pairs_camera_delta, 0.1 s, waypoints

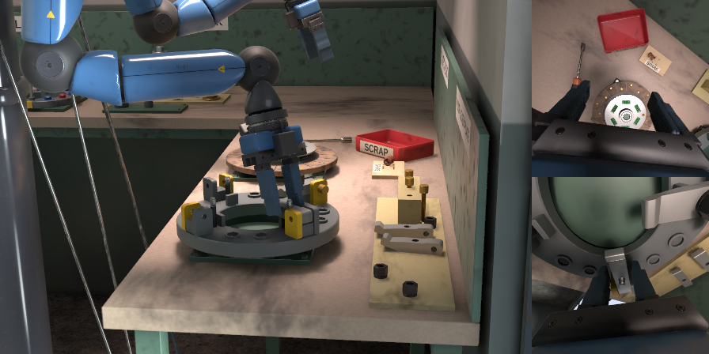R 31 45 1375, 21 98 2, 80 -18 57, 36. L 121 -276 1912, 35 89 28, 23 21 -95, 94. Base. Camera 511, -2 -96 -28

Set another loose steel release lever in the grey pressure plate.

R: position x=+3 y=-25 z=-7 rotation rx=+0.1 ry=+0.0 rz=+0.2 | L: position x=+0 y=+0 z=+0 | base forward=+0 left=+0 turn_left=+0.0
